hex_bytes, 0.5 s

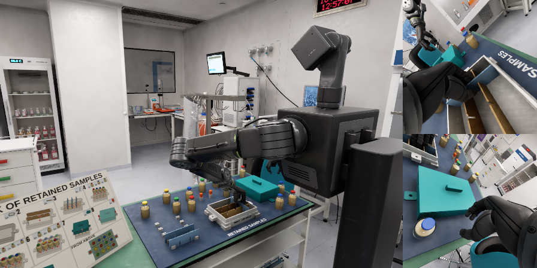R 425 502 1247, -1 100 0, -98 -1 22, 29, tips 13 18 104, 20 60 106, 5 60 105, -8 34 56, -18 33 50. L 185 572 995, 5 100 4, -85 6 -53, 0, tips 13 -32 104, 20 -44 105, 5 -44 105, -8 -35 51, -18 -34 46. Base. Camera 1515, 0 22 98, 100 -1 0

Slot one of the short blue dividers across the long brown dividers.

800800800800800800A198008008008008008008008008008008008008008008007FB80584E800800800F787FD83B80F8047CB80F8037D2809800800800800800800800800800
